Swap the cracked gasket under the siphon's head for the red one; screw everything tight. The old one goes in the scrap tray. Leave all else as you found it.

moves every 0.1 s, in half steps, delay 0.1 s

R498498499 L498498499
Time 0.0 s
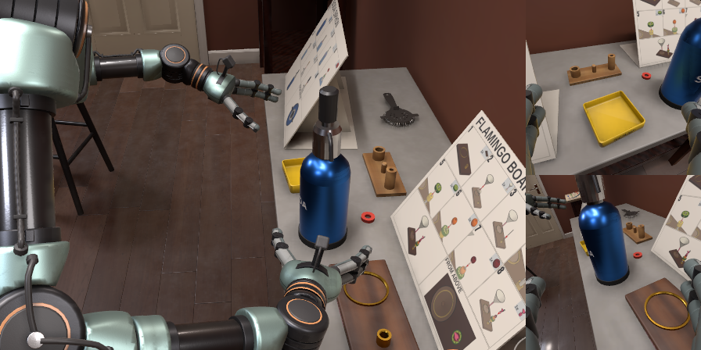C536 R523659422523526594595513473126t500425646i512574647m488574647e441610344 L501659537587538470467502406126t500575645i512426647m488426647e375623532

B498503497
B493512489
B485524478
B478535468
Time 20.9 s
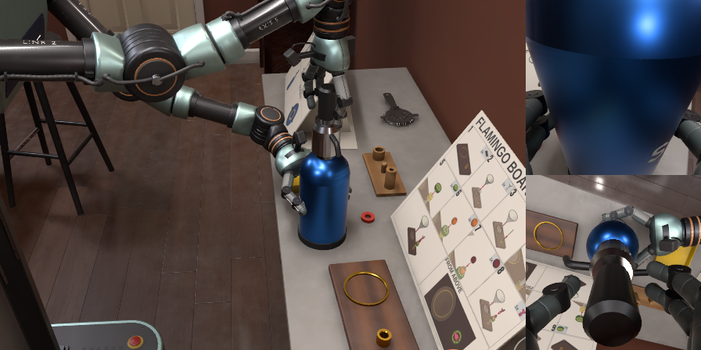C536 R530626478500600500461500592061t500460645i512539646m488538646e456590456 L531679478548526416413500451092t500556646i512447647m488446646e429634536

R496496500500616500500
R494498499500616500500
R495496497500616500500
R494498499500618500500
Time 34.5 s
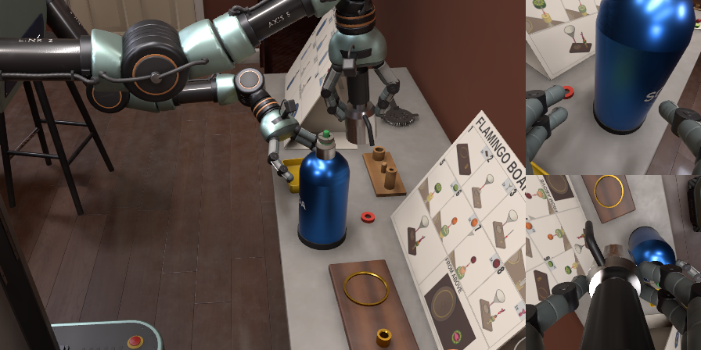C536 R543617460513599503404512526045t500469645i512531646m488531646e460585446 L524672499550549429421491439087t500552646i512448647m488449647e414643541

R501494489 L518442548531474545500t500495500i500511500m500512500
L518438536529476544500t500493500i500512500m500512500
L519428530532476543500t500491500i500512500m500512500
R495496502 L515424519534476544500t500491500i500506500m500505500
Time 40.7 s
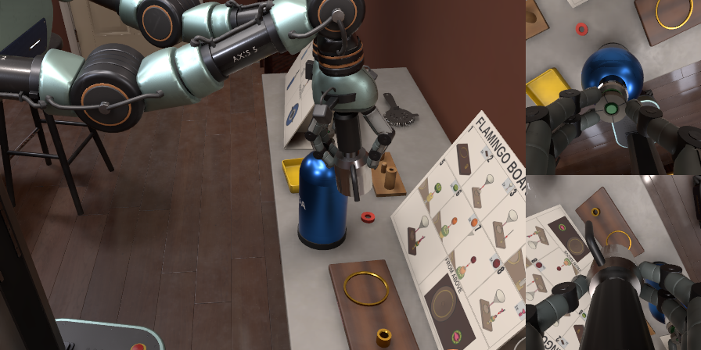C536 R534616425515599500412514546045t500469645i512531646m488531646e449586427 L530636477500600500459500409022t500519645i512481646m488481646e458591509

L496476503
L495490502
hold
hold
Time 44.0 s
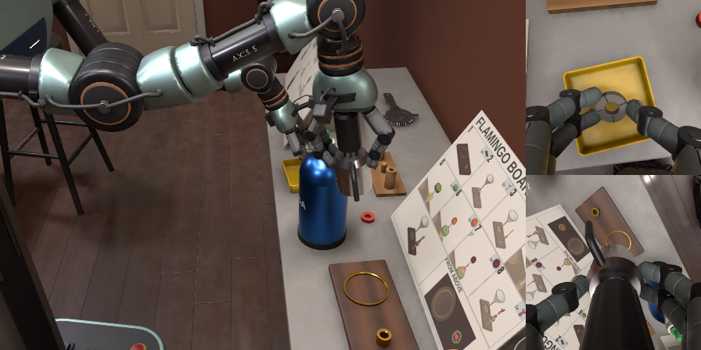C536 R534616425515599500412514546045t500469645i512531646m488531646e449585427 L526684528544589495488501401022t500520645i512481646m488481646e422645543

L498528499
L498542499
L498544499
L497540501
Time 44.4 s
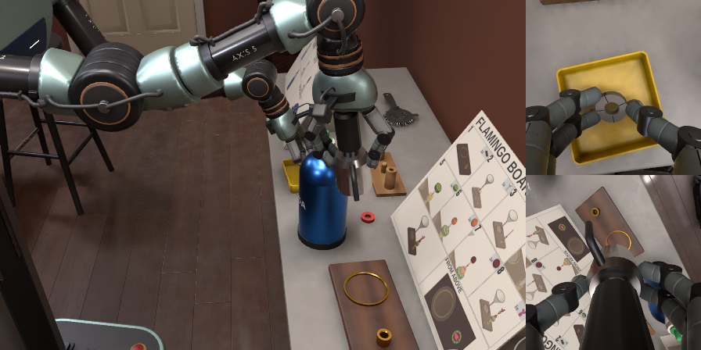C536 R533616425516599500412514546045t500469645i512531646m488531646e449585427 L526691527544590495488501401022t500520645i512481646m488481646e421645542

L497526501t500494498i500504499m500505498
L497514501t500498500i500501500m500502500
Lt500501500i500499500m500499500
Lt500502500i500498500m500498500
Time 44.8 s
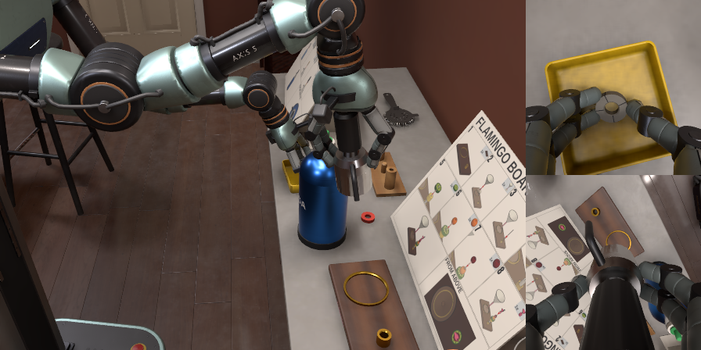C536 R534616425516599500412514546045t500469645i512531646m488531646e449585427 L526696528544589495488501401023t500520645i512481647m488480647e421645542

Lt500503500i500497500m500497500
Lt500503500i500497500m500497500
Lm500497500
Lt500502500i500498500
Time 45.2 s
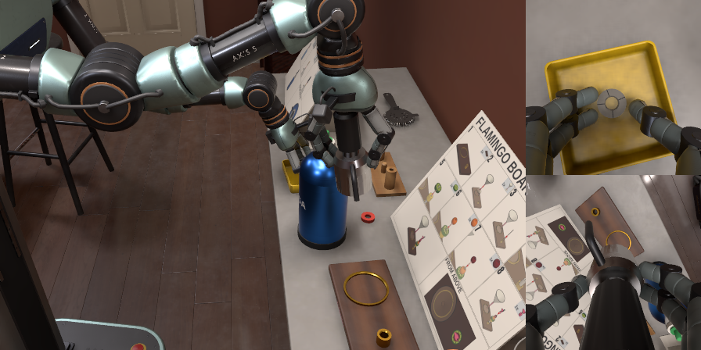C536 R534616425515599500412514546045t500469645i512531646m488531646e449585427 L526696527544589495488501401030t500524645i512477647m488477647e421645542

L497494501
L498484499
L498470499
L498458499
L497454501
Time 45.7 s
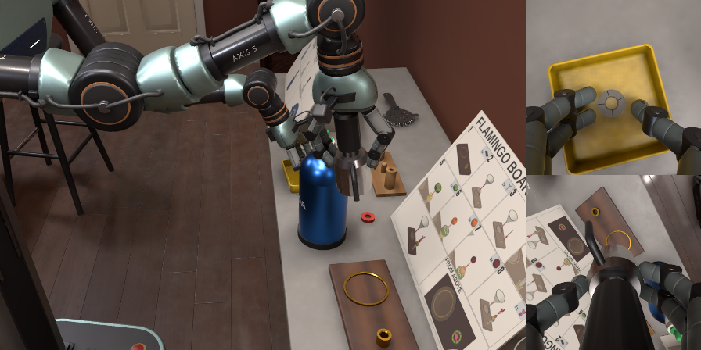C536 R534616425515599500412514546045t500469645i512531646m488531646e449585427 L526693527544589495488501401032t500525645i512476647m488476647e421645542

L497458501
L497470501
L497484501
L498492499
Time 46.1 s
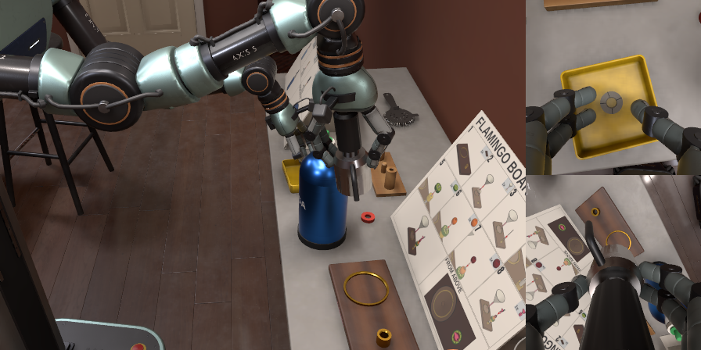C536 R533616425516599500412514546045t500469645i512531646m488531646e449585427 L526686527545589495488501401032t500525645i512476647m488476647e421645542

hold
hold
L497498501t500501500i500499500m500499500
Lt500508502i500492502m500492502
Lt500523505i500478504m500477504
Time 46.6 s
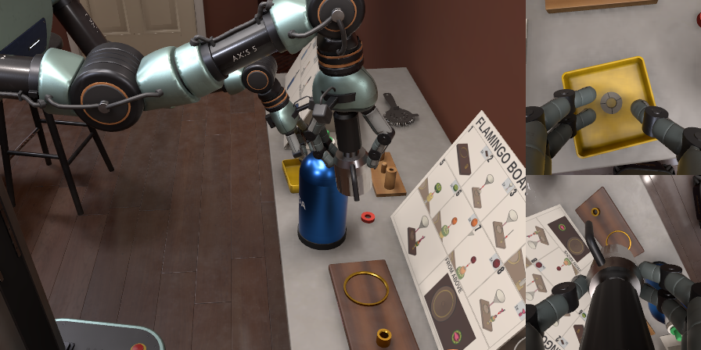C536 R534616425516599500412514546045t500469645i512531646m488531646e449585427 L526685527544589495488501401032t500525645i512476647m488476647e422645542

Lt500538503i500461502m500463502
Lt500539498i500461498m500463499
Lm500474496
Lt500515495i500485496m500484496
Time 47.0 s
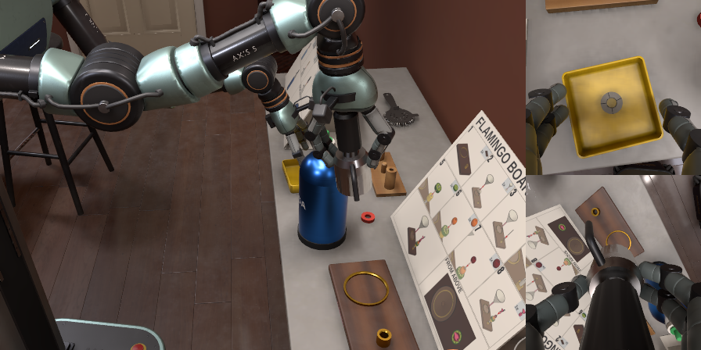C536 R534616425516599500412514546045t500469645i512531646m488531646e449585427 L526685527544589495488501401103t500561650i512441650m488442650e422645542

Lt500508498
Lt500504499m500496499
Lt500501500i500499500
L496494500t500494500i500505500m500504500
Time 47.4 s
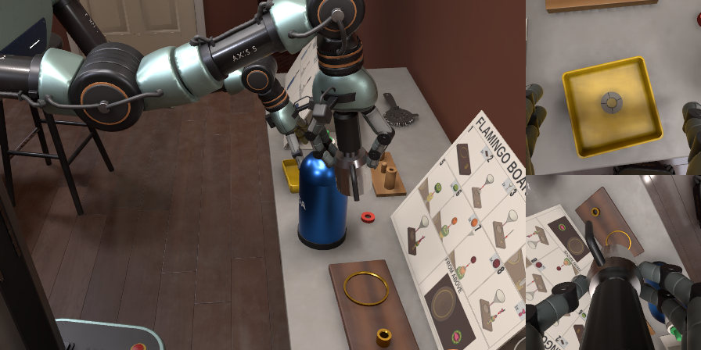C536 R534616425516599500412514546045t500469645i512531646m488531646e449585427 L526685528544589495488501401126t500576645i512426646m488426647e422645542

L489478504498496499500t500487500i500512500m500512500
L479456510498490499500i500512500m500512500
L472432524496486498500t500490500i500511500m500511500
L468414537496482498500t500493500i500511500m500511500
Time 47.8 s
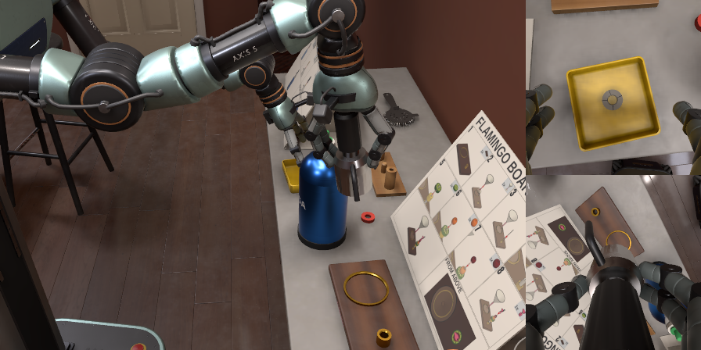C536 R534616425515599500412514546045t500469645i512531646m488531646e449585427 L525682528545589495490500401115t500567646i512435647m488435647e420645543

L471408553496480498500t500494500i500511500m500511500
L477410562496480498500t500495500i500511500m500511500
L484414571496480498500t500494500i500511498m500511498
L489414575496480498500t500493499i500511493m500511493
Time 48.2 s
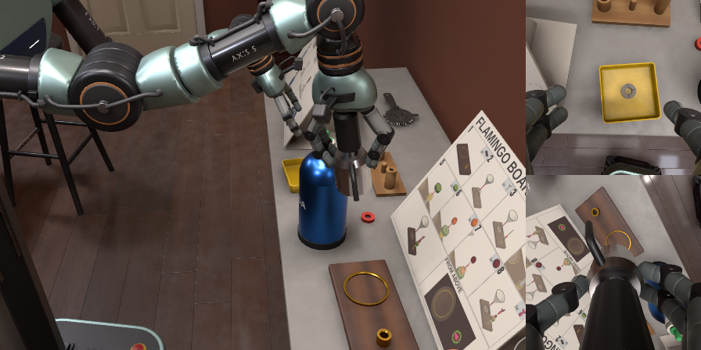C536 R533616425516599500412514546045t500469645i512531646m488531646e449585427 L519663538547588500504497400090t500557646i512450647m488449647e420645552

L490416578497478501500t500492499i500512488m500512488
L488418577497480501500t500491498i500512486m500512486
L488422572497480501500t500491494i500510490m500510490
L488428563498482499500t500490491i500504495m500504495
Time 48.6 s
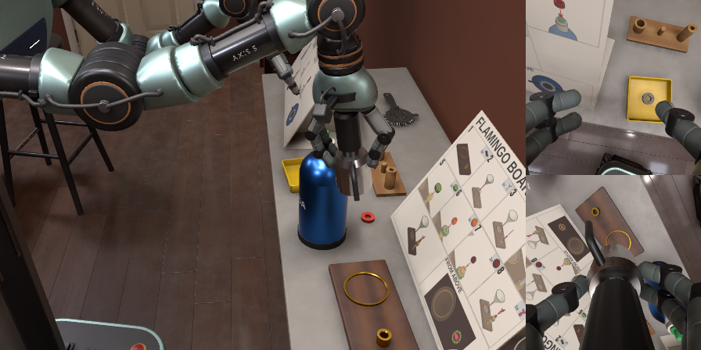C536 R534616425516599500412514546045t500469645i512531646m488531646e449585427 L517646554547588504519495402065t500548645i512466635m488466635e425638570

L489444548497486501500t500490488i500502499m500502499
L491462531497492501500t500489490
L495478515t500492499i500504499m500504499
L497490505500498500500t500505505i500501500m500501500
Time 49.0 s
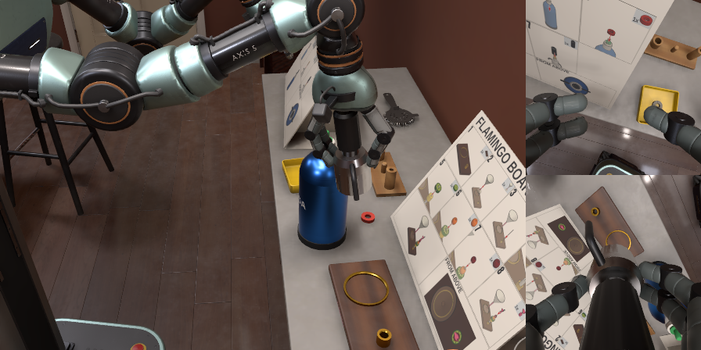C536 R533616425516599500412514546045t500469645i512531646m488531646e449585427 L515635565546588507529493404046t500534633i512471631m488471631e428630584

Lt500502500
L496498498t500499494
Lt500495494
Lt500497498i500502499m500502499
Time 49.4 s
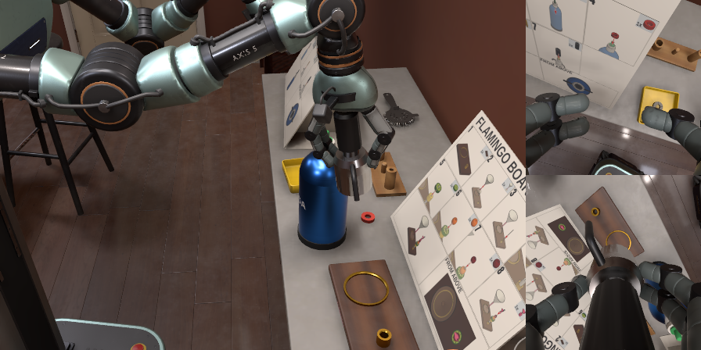C536 R534616425515599500412514546045t500469645i512531646m488531646e449585427 L515634566546588508530493405043t500532631i512472631m488472631e428629584

Lt500493498i500506498m500507498
L496498498t500499500i500499500m500499500
hold
Lm500496501
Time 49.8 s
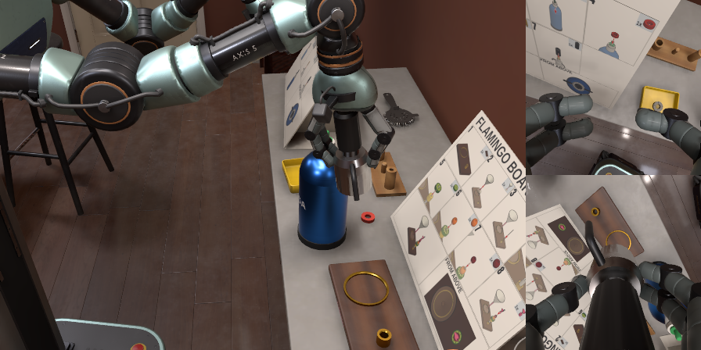C536 R534616425516599500412514546045t500469645i512531646m488531646e449585427 L515634566546588508530493405037t500528629i512474630m488474630e428629584

hold
hold
B500501497
B500505490
B499510480
